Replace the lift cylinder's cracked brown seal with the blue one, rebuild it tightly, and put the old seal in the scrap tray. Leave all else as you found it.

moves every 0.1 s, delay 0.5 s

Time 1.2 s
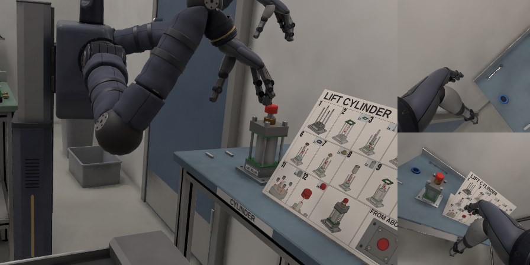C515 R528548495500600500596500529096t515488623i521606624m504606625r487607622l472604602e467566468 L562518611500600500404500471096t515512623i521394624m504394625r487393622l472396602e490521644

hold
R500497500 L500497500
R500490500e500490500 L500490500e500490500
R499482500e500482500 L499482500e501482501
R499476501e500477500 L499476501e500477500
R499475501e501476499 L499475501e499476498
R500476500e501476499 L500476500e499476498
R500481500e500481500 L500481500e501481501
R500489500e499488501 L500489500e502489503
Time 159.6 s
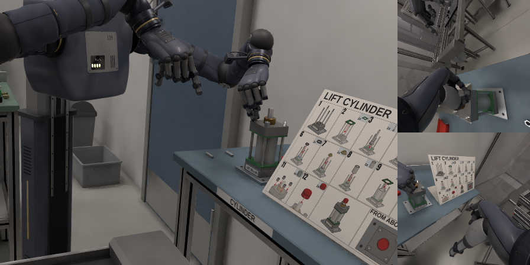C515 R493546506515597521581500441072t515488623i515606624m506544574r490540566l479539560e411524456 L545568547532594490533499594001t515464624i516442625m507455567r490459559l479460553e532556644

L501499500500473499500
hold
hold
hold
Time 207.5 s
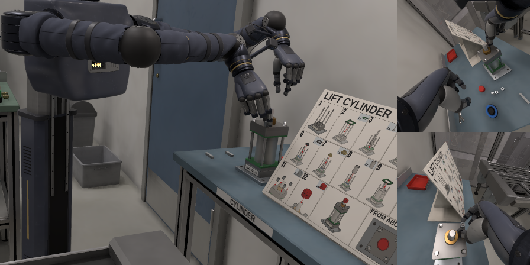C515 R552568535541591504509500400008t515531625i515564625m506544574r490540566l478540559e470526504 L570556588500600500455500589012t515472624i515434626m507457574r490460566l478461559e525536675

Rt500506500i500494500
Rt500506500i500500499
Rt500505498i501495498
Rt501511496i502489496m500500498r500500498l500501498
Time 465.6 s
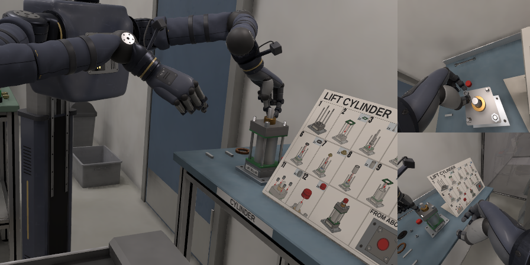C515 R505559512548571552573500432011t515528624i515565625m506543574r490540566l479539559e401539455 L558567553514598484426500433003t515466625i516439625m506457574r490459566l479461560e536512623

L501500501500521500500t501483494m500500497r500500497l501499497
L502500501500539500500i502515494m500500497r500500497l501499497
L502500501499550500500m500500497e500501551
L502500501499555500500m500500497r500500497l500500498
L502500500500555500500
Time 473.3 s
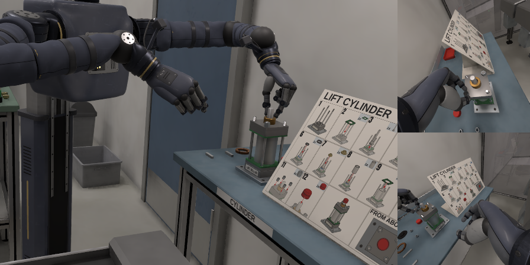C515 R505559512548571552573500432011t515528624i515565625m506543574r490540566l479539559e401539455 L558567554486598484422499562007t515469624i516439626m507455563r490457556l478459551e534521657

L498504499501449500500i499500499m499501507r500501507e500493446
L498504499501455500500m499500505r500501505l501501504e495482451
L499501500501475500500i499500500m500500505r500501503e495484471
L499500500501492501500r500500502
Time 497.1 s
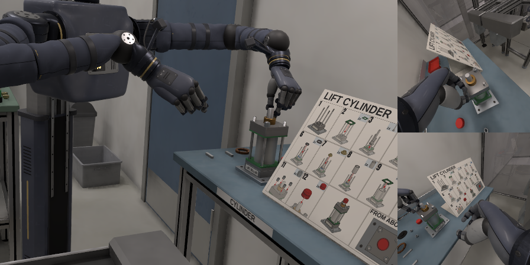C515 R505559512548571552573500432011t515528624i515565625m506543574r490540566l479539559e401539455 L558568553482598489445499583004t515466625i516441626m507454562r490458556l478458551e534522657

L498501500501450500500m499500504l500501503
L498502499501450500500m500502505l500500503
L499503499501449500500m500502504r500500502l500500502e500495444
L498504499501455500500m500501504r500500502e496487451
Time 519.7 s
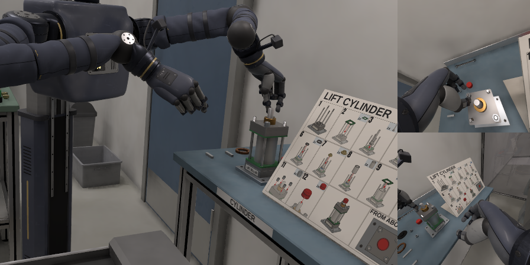C515 R505559512548571552573500432011t515528624i515565625m506543574r490540566l479539559e401539455 L559562554513598485422501438011t515472624i515434626m507457574r490460566l478461559e535506626

L504500516509535500500
L504500516509535498500
L504500517509536497500
L503500517508536496500e490506537
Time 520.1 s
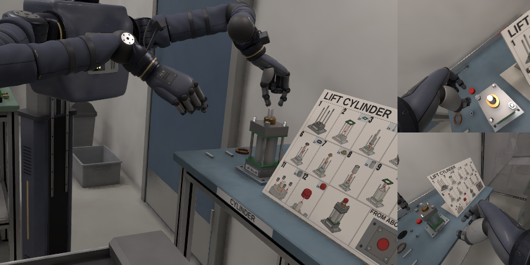C515 R505559512548571552573500432011t515528624i515565625m506543574r490540566l479539559e401539455 L560560560506599492404504473012t515472624i515434626m507457574r490460566l478461559e535505638

L503500517507535495500
L502500517507535494500
L502501518506535493500
L503504518506536492500
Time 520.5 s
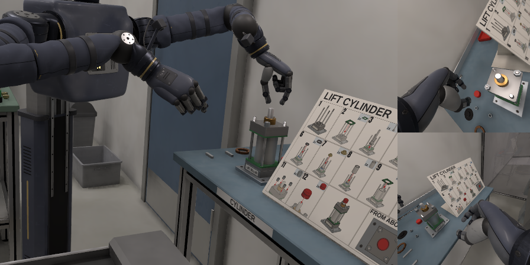C515 R505559512548571552573500432011t515528624i515565625m506543574r490540566l479539559e401539455 L562560567505600504403504526012t515472624i515434626m507457574r490460566l478461559e532507653

L503508518506535492500
L502521515505529494500
L502535511503521496500e493512514
L501545506502511498500e498510505
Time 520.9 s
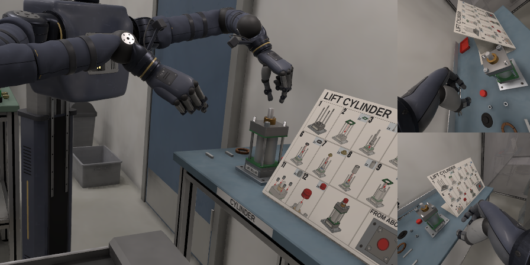C515 R505559512548571552573500432011t515528624i515565625m506543574r490540566l479539559e401539455 L563560575516598511431504572012t515472624i515434626m507457574r490460566l478461559e527511668

L501549502501504499500e502510499
L500551500
L499550500
L499543500
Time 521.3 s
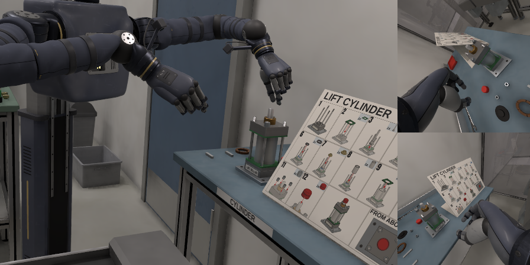C515 R505559512548571552573500432011t515528624i515565625m506543574r490540566l479539559e401539455 L564567583532595506478501597012t515472624i515434626m507457574r490460566l478461559e521519680

L500532500
L500521500
L499511500
L499504500
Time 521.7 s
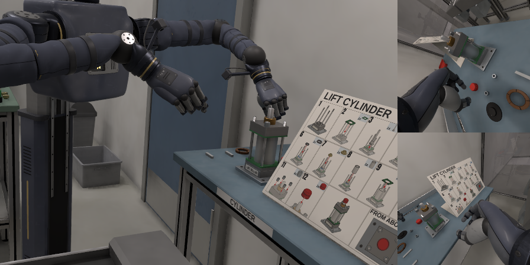C515 R505559512548571552573500432011t515528624i515565625m506543574r490540566l479539559e401539455 L565585584534594506484500599012t515472624i515434626m507457574r490460566l478461559e523522679

hold
hold
hold
hold
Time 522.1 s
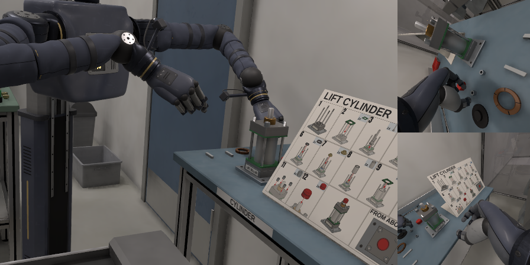C515 R505559512548571552573500432011t515528624i515565625m506543574r490540566l479539559e401539455 L565600584534594506484500599012t515472624i515434626m507457574r490460566l478461559e525526677

L500507501
L500513501
L500513501
L500507500
L499503500
hold
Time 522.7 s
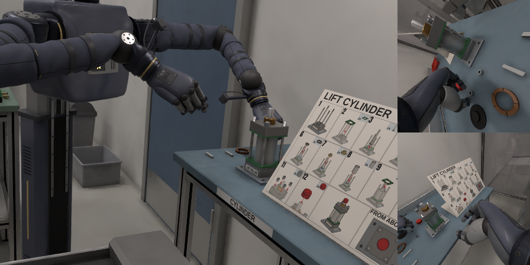C515 R505559512548571552573500432011t515528624i515565625m506543574r490540566l479539559e401539455 L565601584534594505484500599012t515472624i515434626m507457574r490460566l478461559e525527676

hold
hold
Lt500495500i500506500
hold
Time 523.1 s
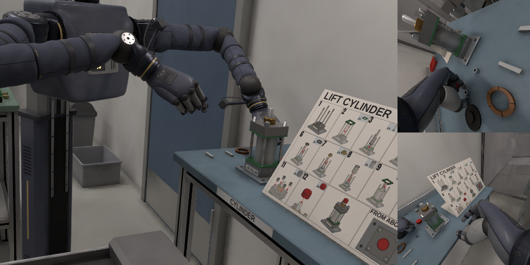C515 R505559512548571552573500432011t515528624i515565625m506543574r490540566l479539559e401539455 L565606584534594506484500599012t515472624i515434626m507457574r490460566l478461559e525528676

Lt500495500i500506500
Lt500495500i501506500
Lt500495500i501506500
Lt500499499i500503499
Lt501494498i501508497m500500499r500499499
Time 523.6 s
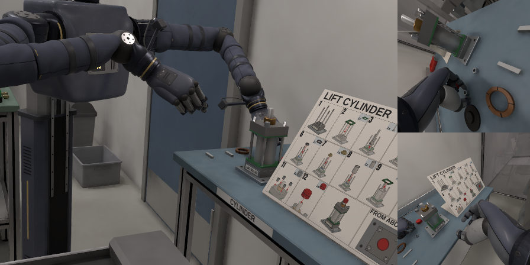C515 R505559512548571552573500432011t515528624i515565625m506543574r490540566l479539559e401539455 L565606584534594505484500599008t515470625i515437626m507457574r490460566l478461559e525529676

Lt502488496i502512495m500500497r500500497l501500497
Lt502484495i502514495
Lm500500497r500500497
Lm500500497r500500497l501499497
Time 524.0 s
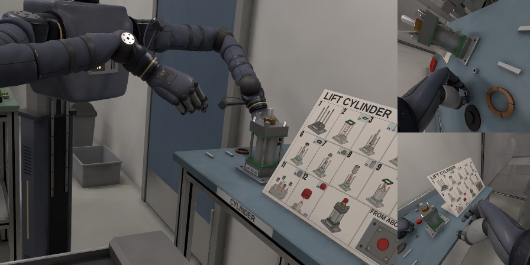C515 R505559512548571552573500432011t515528624i515565625m506543574r490540566l479539559e401539455 L565606584534594505484500599002t515466625i516441626m507457574r490460566l478461559e525528676

Lm500500497r500500497
Li503514495m500500497r500500497
Lm500500497r500500497l500500498
hold
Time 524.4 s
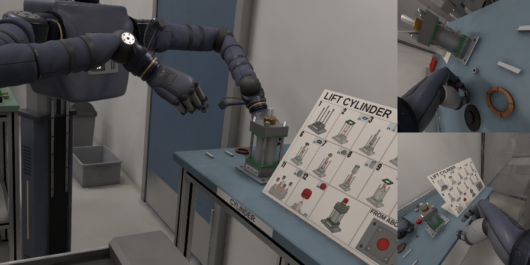C515 R505559512548571552573500432011t515528624i515565625m506543574r490540566l479539559e401539455 L565606584534594506484500599001t515466624i516443625m507456572r490460563l479461557e525529676

L500495500m500500497r499499498l500500498
L500486500e498492501
L500472500m500500497l500499499
L500458500
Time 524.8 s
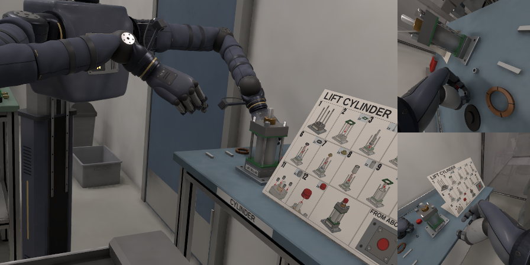C515 R505559512548571552573500432011t515528624i515565625m506543574r490540566l479539559e401539455 L565606584534594505484500599001t515465624i516443626m507456568r491460559l479460554e525529676

L500451500t503486495m500499498r500499499l500499499
L500448500
L500449500
L500449499r500498499l500499500e497486502
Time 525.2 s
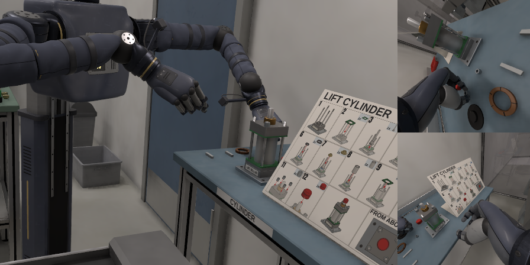C515 R505559512548571552573500432011t515528624i515565625m506543574r490540566l479539559e401539455 L565602584534594505484500599001t515465624i517442626m507456565r490459557l479460552e525527676

L497451495500498500500e500483496
L492455486500494500500
L486467474500489500500
L480483463501484500500
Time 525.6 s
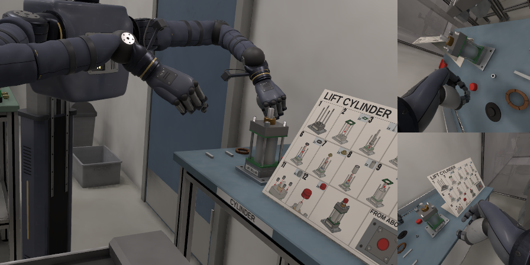C515 R505559512548571552573500432011t515528624i515565625m506543574r490540566l479539559e401539455 L565578584534594505484500599001t515465624i517442626m507455563r490459556l478459551e521521680

L476494455501480500500
L475499453500479500500e518476441
L474500454499480500500e512475436
L474499455500480500500
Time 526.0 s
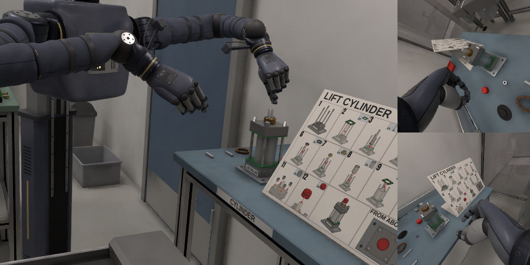C515 R505559512548571552573500432011t515528624i515565625m506543574r490540566l479539559e401539455 L561559578533594508475501597001t515465624i517442626m507455563r490457556l478458551e524514676

L479504463500483500500
L486514476500489500500
L494517489499495500500
L499513497499498500500t504486495
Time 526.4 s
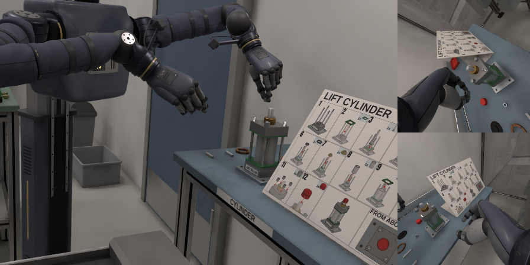C515 R505559512548571552573500432011t515528624i515565625m506543574r490540566l479539559e401539455 L553558561530594517451500587001t515465624i517442626m507455563r490457556l478458551e531506658

L500506501
L500502501
hold
hold
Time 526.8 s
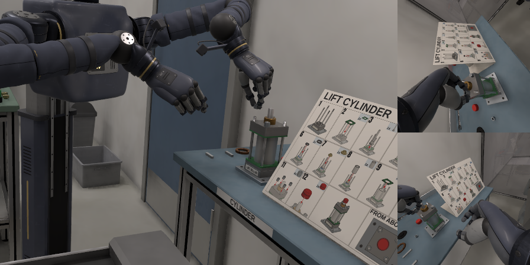C515 R505559512548570552573500432011t515528624i515565625m506543574r490540566l479539559e401539455 L545561547526594523434500575001t515465624i517442626m507455563r490457556l478458551e534500634

L500500500
Lt501487496i501515494
hold
hold
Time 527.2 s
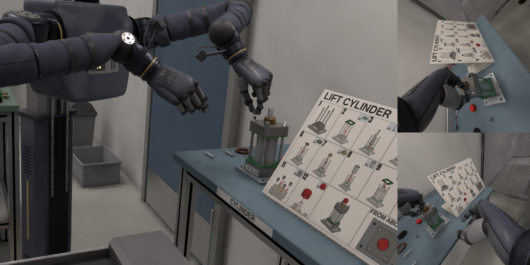C515 R505559512548571552573500432011t515528624i515565625m506543574r490540566l479539559e401539455 L545564547525594523433500574001t517465624i517442626m507455563r490457556l478458551e534502632

L500502500
L501505500
L501506500
L501506500
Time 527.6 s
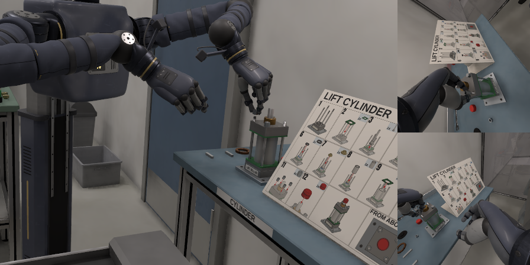C515 R505559512548571552573500432011t515528624i515565625m506543574r490540566l479539559e401539455 L545564547525594523433500574001t517465624i517442626m507455563r490457556l478458551e534502632

L500506500
L500505500
L500504500
Lt500486495
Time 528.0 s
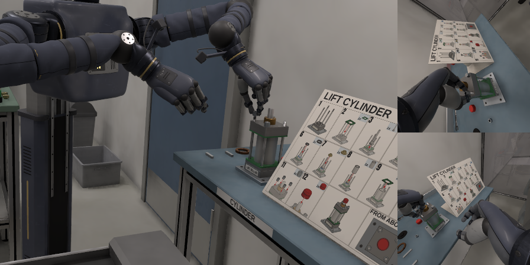C515 R505559512548571552573500432011t515528624i515565625m506543574r490540566l479539559e401539455 L545565547525594523433500574002t517466624i516443625m507455562r490457556l478458551e534503632

L500501501
hold
hold
L500501502500512500500e500500512
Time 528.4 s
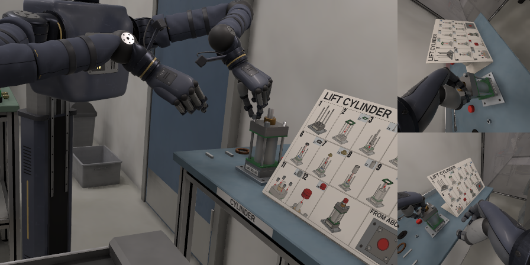C515 R505559512548571552573500432011t515528624i515565625m506543574r490540566l479539559e401539455 L545568546525594523433500574002t518466624i516443625m507455562r490457556l478458551e535504631

L499501503500525500500
L499501504500536500500
L499501504500543500500t499486496e498509538
L499501504500542500500e496503532
L500501503500537501500e497503523
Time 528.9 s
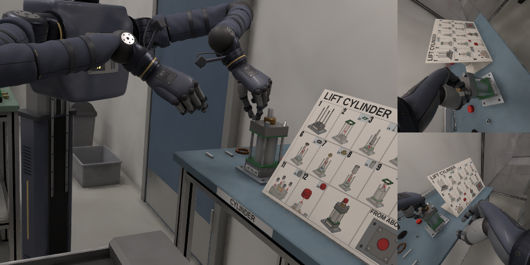C515 R505559512548571552573500432011t515528624i515565625m506543574r490540566l479539559e401539455 L545568546526594522435500576001t517465624i516443625m507455562r490457556l478458551e535504631

L501501502500534501500
L501501502499533500500
L501500502499533500500e504527507
L502500502500533500500e506537501
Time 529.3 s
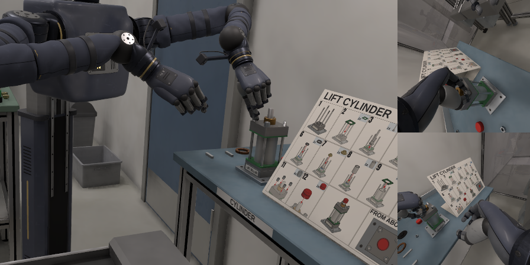C515 R505559512548571552573500432011t515528624i515565625m506543574r490540566l479539559e401539455 L545568547534594503491500600001t516464624i516442626m507455562r490457556l478458551e534506648

L502501502500538501500e507544492
L502501502500544501500
L503501502500548501500
L503501501500549500500
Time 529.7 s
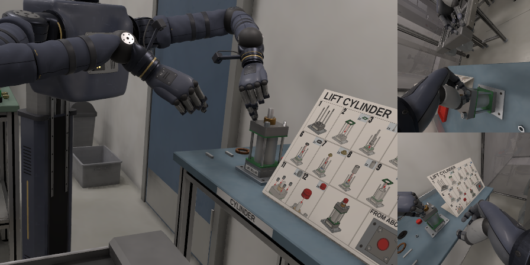C515 R505559512548571552573500432011t515528624i515565625m506543574r490540566l479539559e401539455 L545568547532594487540500592001t516464624i516442626m507455562r490457556l478458551e534513653

L502500500500536500500
L500500500500516501500
hold
hold
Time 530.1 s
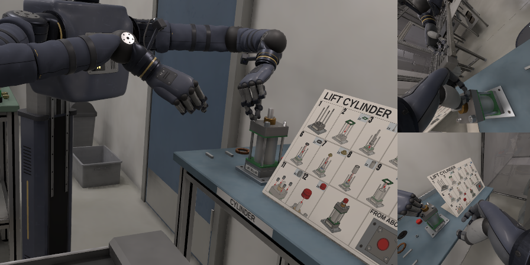C515 R505559512548571552573500432011t515528624i515565625m506543574r490540566l479539559e401539455 L545568547520594473581500559001t516464624i516442626m507455562r490457556l478458551e536525649

L499499499500489499500t500488496i503514495
L499498499500475499500t500495498i501506498
L498497499500463500500t500501500i499500500e496492533
L498496499500456500500t501501500i499498500
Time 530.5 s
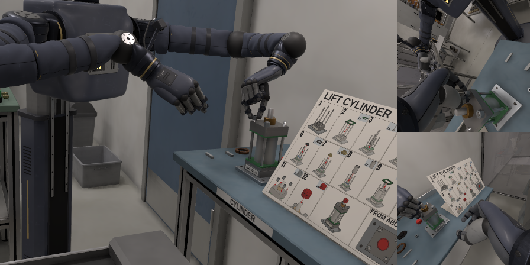C515 R505559512548571552573500432011t515528624i515565625m506543574r490540566l479539559e401539455 L545568547507594466598501521001t516464624i516442626m507455562r490457556l478458551e538529637

L499496499500456500500t500502500i499497500e494480528
L499497498499460500500t500504500i499497500e495479517
L499498498499463500500i500497500
L499500498500464500500i500498499m500500501r500501501l500500501
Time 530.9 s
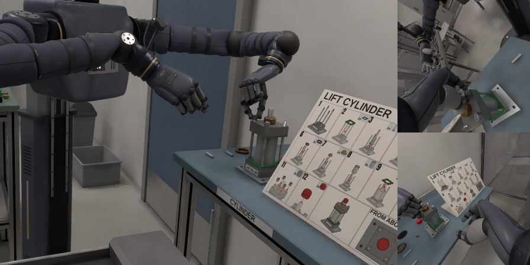C515 R505559512548571552573500432011t515528624i515565625m506543574r490540566l479539559e401539455 L545568547518594471586500552003t515466624i516441626m507455562r490457556l478458551e537527646

L499500498500464500500m500501505r500502504l501502503
L499500498500462500500m500501504l501503504e503504486
L500501498500458500500m500501507r500501506l500501504e506515477
L501502497500454500500m500500505r500501505l500501502
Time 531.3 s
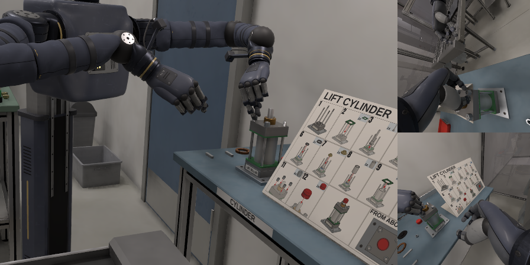C515 R505559512548571552573500432011t515528624i515565625m506543574r490540566l479539559e401539455 L545566547532594487540500592008t515469624i515437626m507455562r490457556l478458551e535519653

L502502497500451500500r500501504l500500502
L501502497500458499500m499500502r500501503
L500501498500477499500m499500502r500500502l500500502
Lm500500502
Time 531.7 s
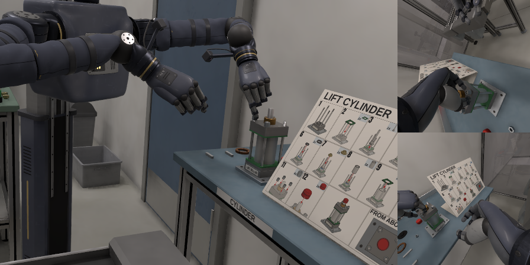C515 R505559512548571552573500432011t515528624i515565625m506543574r490540566l479539559e401539455 L545567547534594504492499600009t515470624i515436625m507456566r490459560l479460554e535518650

Lm500500502l500500502
Lm500500502
Ll501500501
hold
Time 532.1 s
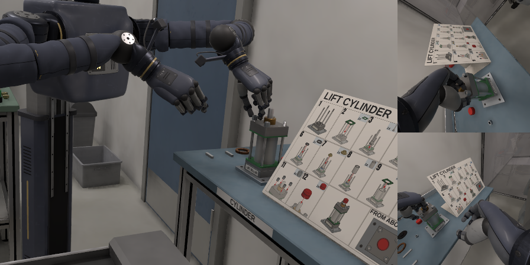C515 R505559512548571552573500432011t515528624i515565625m506543574r490540566l479539559e401539455 L545567546526594522435500576009t515470624i515436625m506457571r490460565l478460557e538519635

hold
L500501500500499500500
hold
hold
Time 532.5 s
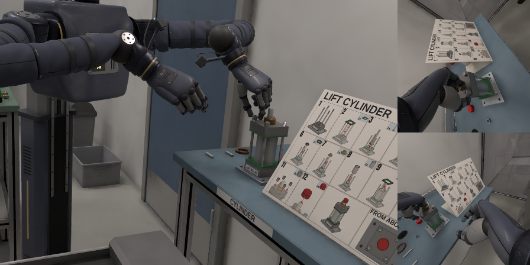C515 R505559513548571552573500432011t515528624i515565625m506543574r490540566l479539559e401539455 L545568547525594522433500575009t515470624i515436625m506457574r490460566l478461559e538519633

hold
Lt500495500i500503500
hold
Lt500495500i500503500
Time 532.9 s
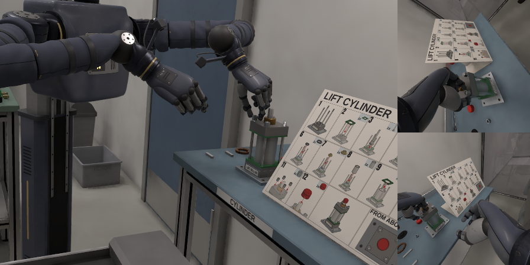C515 R505559512548571552573500432011t515528624i515565625m506543574r490540566l479539559e401539455 L545568547525594523433500574009t515470624i515436625m506457574r490460566l479461559e538519633

Lt499500500i500504501
hold
Lt500501500i501505500
L500500500t500497499
Lt501490497i501509497m500500499r500500499l500500499
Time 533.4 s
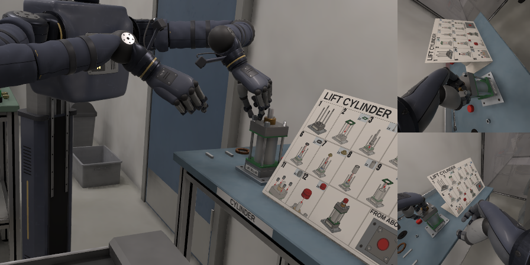C515 R505559512548571552573500432011t515528624i515565625m506543574r490540566l479539559e401539455 L545568547525594523433500574005t515467625i515438625m506457574r490460566l479461559e538519632

Lt501485495i502513495m500500497r500500497l500500497
Lt501486496i502513495
L499499500500508500500m500500497r500500497
L498499501500525500500t501489497i502511496m500500497r500500497l501499498
L498499503500539500500t501491498i501507498m500500497l501499498e498503538
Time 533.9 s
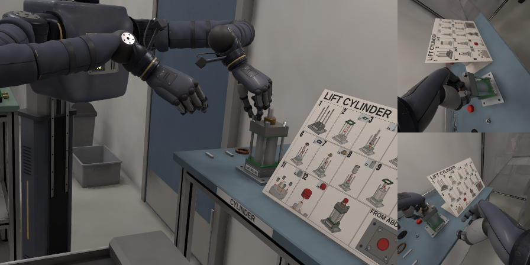C515 R505559512548571552573500432011t515528624i515565625m506543574r490540566l479539559e401539455 L545568547525594523433500574003t515467624i516441626m506457574r490460565l479461559e538519632

L498499503500544500500t502489497i501509497m500500497r500500497l501499498e496499540
L499499503500544500500t502488496i502511496m500500497r500500497l500500498
L500499502499542501500t502487496i503514495m500500497l500500498
L500499502499539501500t502486495i503516494m500500497r500499498l500500498
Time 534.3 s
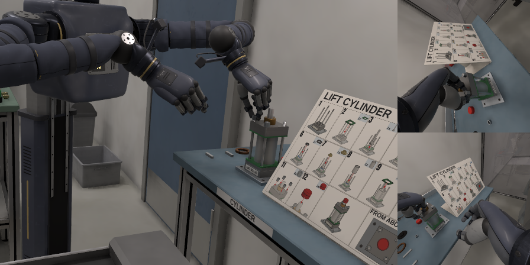C515 R505559512548571552573500432011t515528624i515565625m506543574r490540566l479539559e401539455 L545568546529594519446500584002t514466624i516443625m506457570r490460562l479460556e538520637

L500499502499537500500t502484494i502517493m500500497l500499498
L500499502500538500500t502483494i502517493
Re500499500 L500499502500541500500m500499498r499499499e503529489
L501499502500544500500e504539477
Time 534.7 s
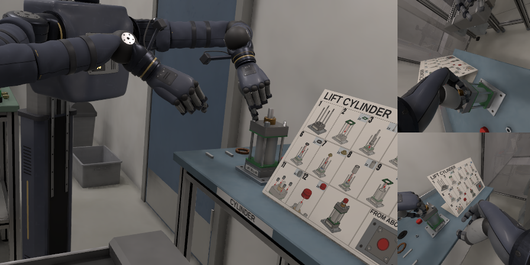C515 R505559512548571552573500432011t515528624i515565625m506543574r490540566l479539559e401539455 L545568547535594501501499600001t515465624i516442626m506456567r490460559l479459553e536520649

L502500502500549500500
L502500502500553500500r500499499
L501499501500538500500
L500499500500515500500
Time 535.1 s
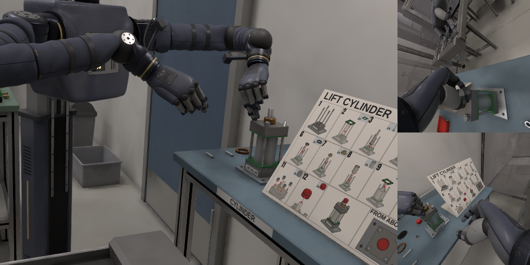C515 R505559512548571552573500432011t515528624i515565625m506543574r490540566l479539559e401539455 L545568547527594480561499579001t515465624i516442625m506456564r490459557l479459551e536529651

hold
Lt502485495i503515495r500499499
Lt501490497i501510497
L499498500501491500500t501496499i501504499
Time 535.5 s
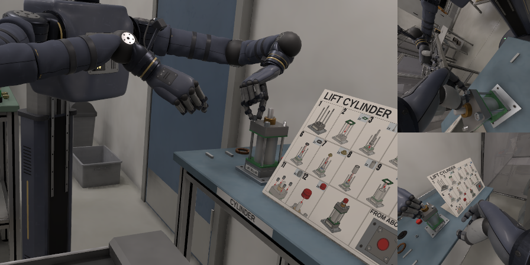C515 R505559512548571552573500432011t515528624i515565625m506543574r490540566l479539559e401539455 L545568547509594467596501527001t515465624i516442625m506455563r490458556l478458551e538536639

L498497500501479500500t500501500i499500500r500501500
L498496500500466499500t500501500i500498500
L498496500500456499500t500502500i499497500
L498497500500454500500t500503499i499496499
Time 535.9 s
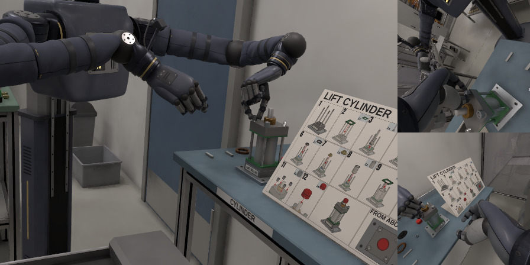C515 R505559512548571552573500432011t515528624i515565625m506543574r490540566l479539559e401539455 L545568547507594466598501521002t515465624i516442626m506455563r490457556l478458551e538536636

L498498498499456500500e497486521
L499500498499458500500t500502500i500498500m500500501r500500501l500500501
L499500498499459500500m500501505r500502503l500501503
Re500500500 L499500498500458500500m500501504r500501506e502498491
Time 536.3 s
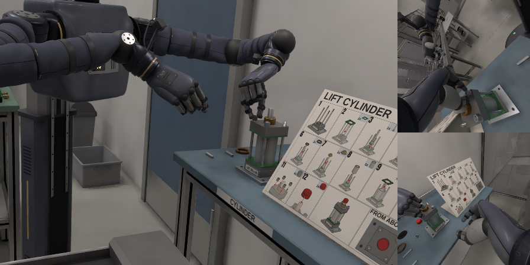C515 R505559512548571552573500432011t515528624i515565625m506543574r490540566l479539559e401539455 L545567547522594474577499563005t515467625i516440626m506455563r490458556l478458551e537535646

L499501497500455500500m500501507r500501504l501502505
L500502497500453500500l500500503
L501503497500451500500m500499504r500499504l500500503
L502503497500452499500m500500502l500500502
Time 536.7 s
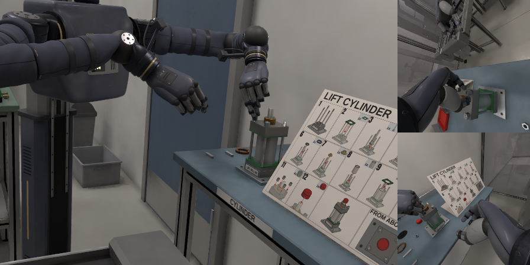C515 R505559512548571552573500432011t515528624i515565625m506543574r490540566l479539559e401539455 L545567547532594490531499595009t515470624i515437625m507455563r490458556l478459551e536531652

L501502498500469499500m500500502
L500501500501488499500m500500502r500500502l500500501
Lm500500502r500501501l500500501
hold
